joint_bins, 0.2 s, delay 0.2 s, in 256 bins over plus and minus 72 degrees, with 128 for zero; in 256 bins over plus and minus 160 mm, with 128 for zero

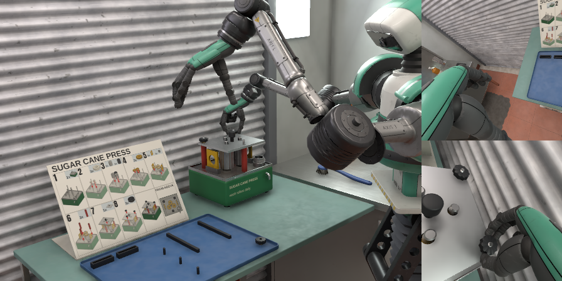R joints 45 56 6 41 55 -73 -40, 483 -685 228, 0 0 -100, 100 -5 0, 28, tips 14 26 124, 24 69 125, 6 69 125, -10 40 66, -21 39 60. L joints 89 41 -44 95 62 -109 38, 505 208 526, 0 0 -100, -100 0 0, 96, tips 15 12 123, 21 -106 124, 4 -106 125, -13 -107 122, -28 -104 102. Torso joints 446. Base. Camera 403 1315 739, 8 -96 -26, -100 -8 -4

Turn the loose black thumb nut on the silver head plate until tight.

122 128 130 135 126 130 139 21 129 138 123 127 123 126 128 123 125 128 128 127 129 128 127 128 128 128 128 128 128 128 255 128 128 128 128 128 128 128 128 128 128 128 128 128 128 128 128 128 128 128
